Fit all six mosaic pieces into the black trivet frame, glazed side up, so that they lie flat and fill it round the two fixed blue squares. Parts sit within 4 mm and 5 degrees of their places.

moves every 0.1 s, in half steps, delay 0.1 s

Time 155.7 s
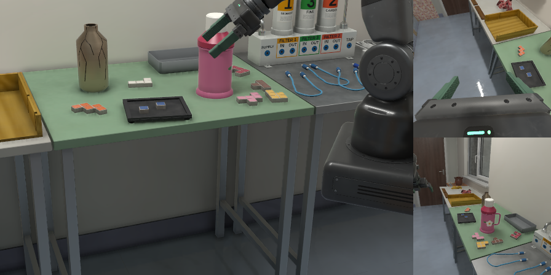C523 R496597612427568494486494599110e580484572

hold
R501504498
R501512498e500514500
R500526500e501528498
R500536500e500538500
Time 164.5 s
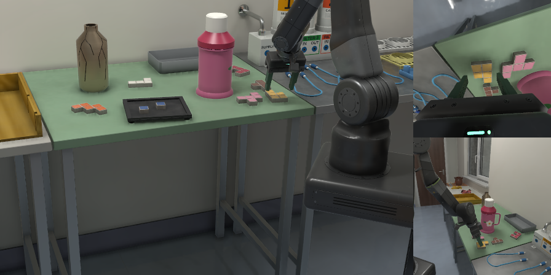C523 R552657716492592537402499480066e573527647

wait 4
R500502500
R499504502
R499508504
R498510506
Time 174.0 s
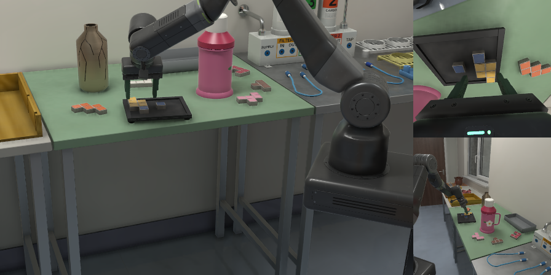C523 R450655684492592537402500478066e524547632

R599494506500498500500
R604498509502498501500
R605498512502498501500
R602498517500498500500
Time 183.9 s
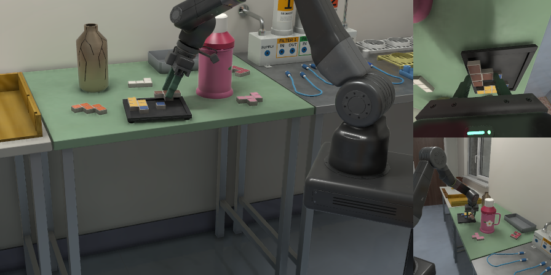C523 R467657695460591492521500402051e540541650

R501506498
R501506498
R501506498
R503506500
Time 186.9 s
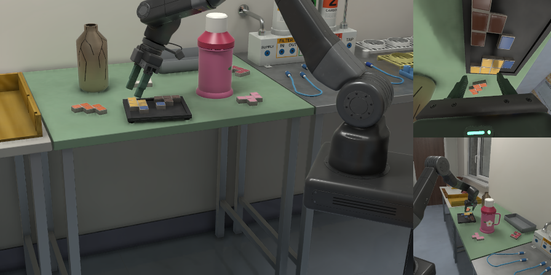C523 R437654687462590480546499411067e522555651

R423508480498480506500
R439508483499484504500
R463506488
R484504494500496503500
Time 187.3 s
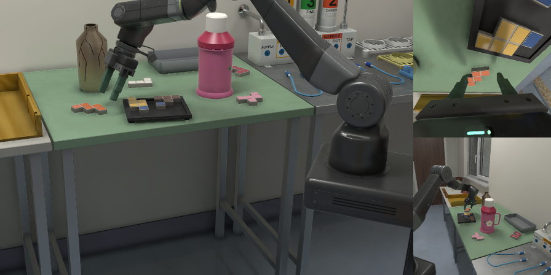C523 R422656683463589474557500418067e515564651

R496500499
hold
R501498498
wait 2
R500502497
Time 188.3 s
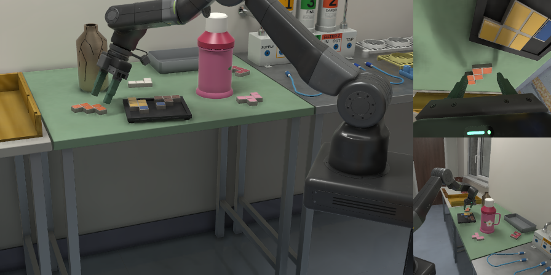C523 R418658682462589473558500419067e512567651

R495520496
R497518497
R500514497
R501510498
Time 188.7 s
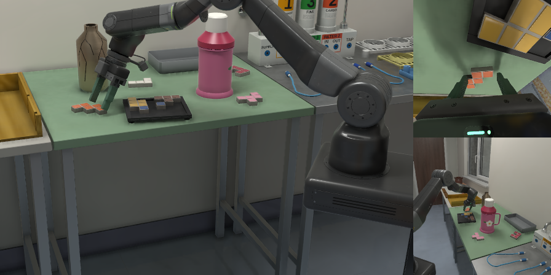C523 R417662681462589473558500419067e511569651

R503506500
R503502500
hold
R501498498500500500472
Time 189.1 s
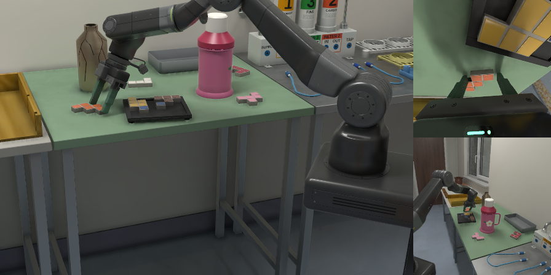C523 R417664681462589473558500419067e510570651

hold
hold
hold
hold
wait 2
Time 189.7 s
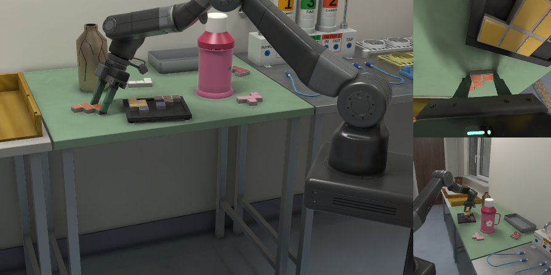C523 R417664681462589473558500419051e510570651

hold
R501490498
R501480498
R503468500
R504460501500504500500
R513456500500514500500
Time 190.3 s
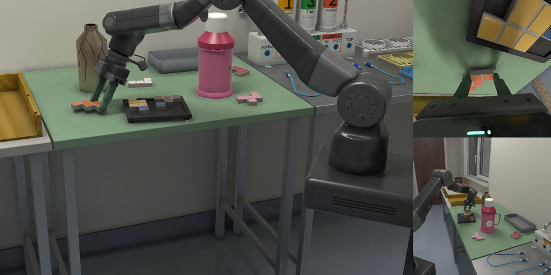C523 R417661681462589473558500419051e511568651

R524462496500524500500
R539472496499542502500
R552482497500558500500
R561490499500566500500
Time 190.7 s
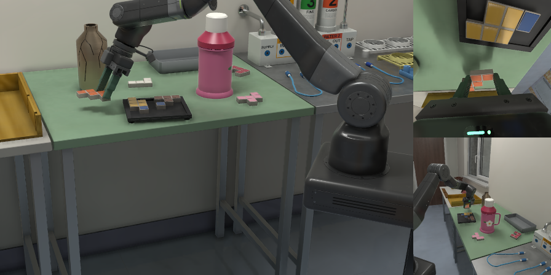C523 R424653681456588483535500406051e521554645

R563496496500570500500
R563498496501570498500
R562498497501570498500
R559500497500568500500
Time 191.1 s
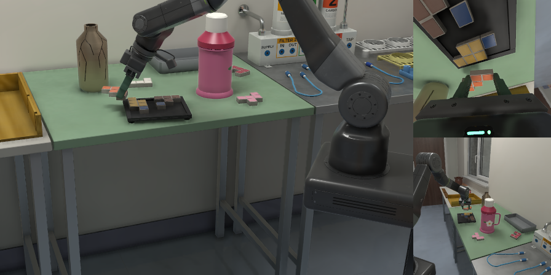C523 R438652680455589508483500402051e530544637

R558498496502566501500
R559498497502566501500
R559498497500568500500
R559502497500568500500
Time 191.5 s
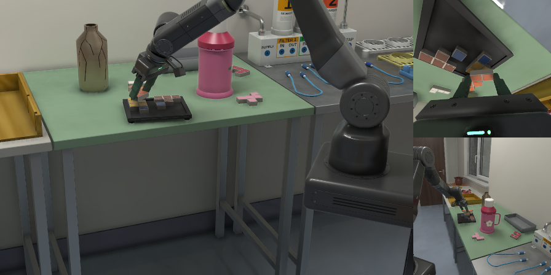C523 R449652680462589527442500419051e533540632

R562506497500570500500
R558508499500566500500
R550510500500556500500
R535510498500542500500
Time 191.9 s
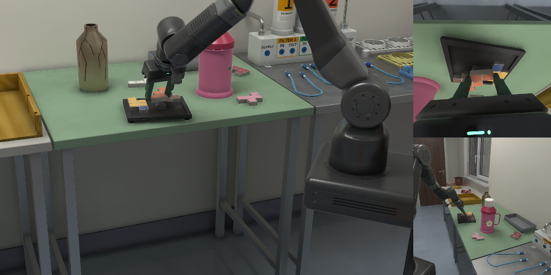C523 R462654679481589542409501458051e534539629

R521508499500524500500
R511506499500510500500
hold
hold
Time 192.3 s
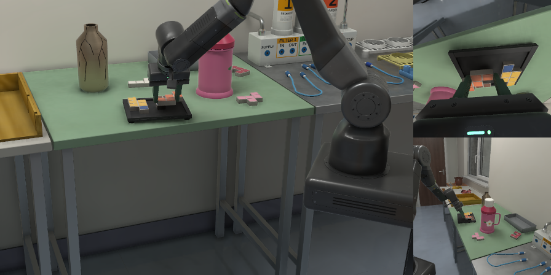C523 R467656679491589545402501478051e533540628

hold
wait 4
R501502498
R501504498
R501504498
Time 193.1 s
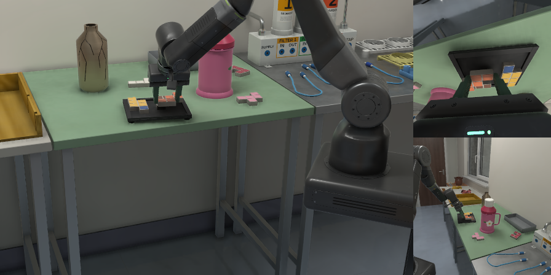C523 R467657679491589545402501478051e533540628

R503504500
R503506500
R503506500
R501506498
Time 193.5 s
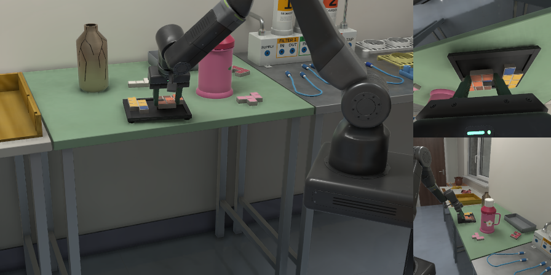C523 R468658679491589545402501478051e532541628

R500506500
R502508501
R502506501
R501506498
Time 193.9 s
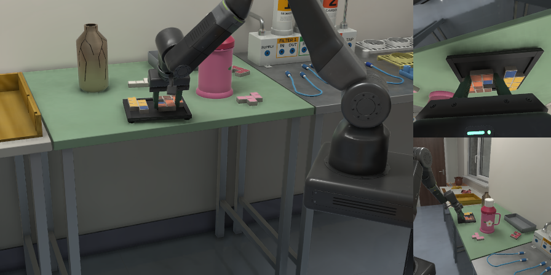C523 R467660679491589545402501478051e531541629

R501504498
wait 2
R503500500500500500510
R503500500500500500507
hold
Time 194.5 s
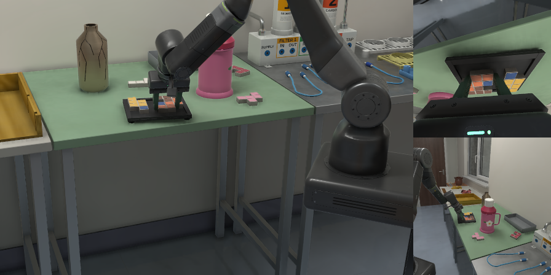C523 R467661679490589545402501478051e530542629

hold
hold
hold
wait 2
R500490500
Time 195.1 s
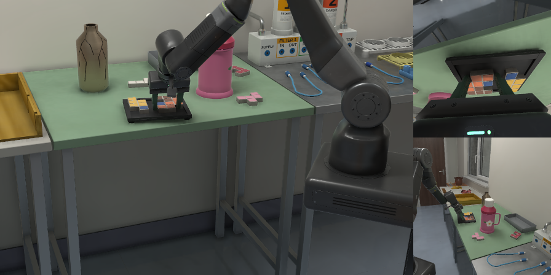C523 R467661679491589545402501478058e530542629

R502482501500500500535
R506474502
R513470506
R531470513
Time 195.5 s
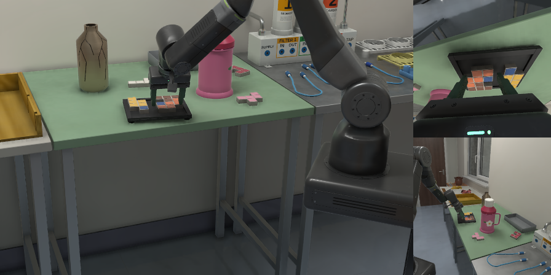C523 R469656680491589545402501478089e533539628

R550476524497498500500
R568486533
R582494539497498500500
R586498540
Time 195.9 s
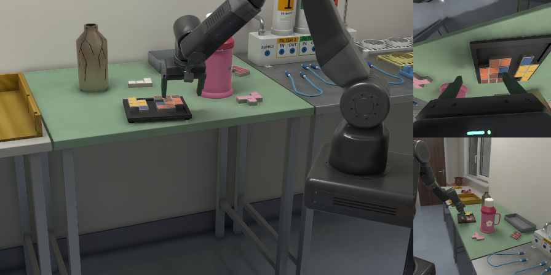C523 R483653687490590543403500477093e543534632

R588498542497498497500
R588498542497498497500
R589498540497498500500
R589498540497498500500
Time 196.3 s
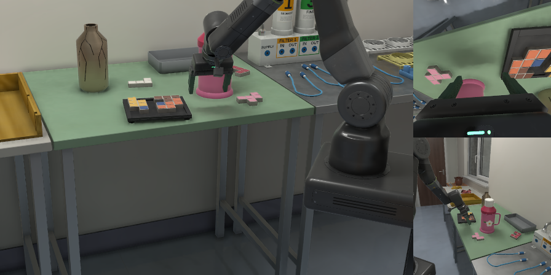C523 R502653696489591541403500475093e554530636

R588500542
R586504540498498499500
R585508539497498497500
R573510534
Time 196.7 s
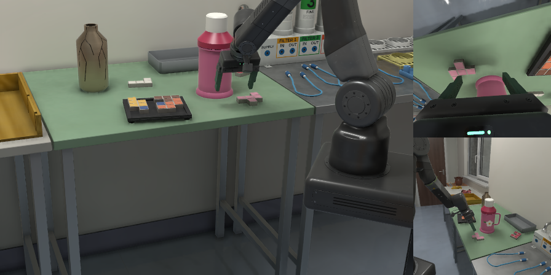C523 R521654705489592538404500473093e562528640

R558512527498500499500
R536510517
R518508507
R507504501
